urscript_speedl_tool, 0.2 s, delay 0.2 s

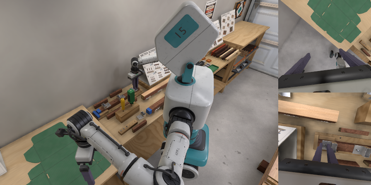R -38 950 1206, 0 100 1, -73 1 -68, 19. L -184 662 339, 0 100 0, -2 0 100, 128. Base. Camera 1020, 0 64 77, 100 1 0

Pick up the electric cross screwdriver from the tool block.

speedl(in_tool([0.007, 0.006, -0.095, 0.00, 0.00, 0.00]), a=5) # right
rq_move(217) # right
speedl(in_tool([0.000, 0.000, 0.000, 0.00, 0.00, 0.00]), a=5) # left
rq_move(0) # left
set_base([0.000, 0.000, 0.00])
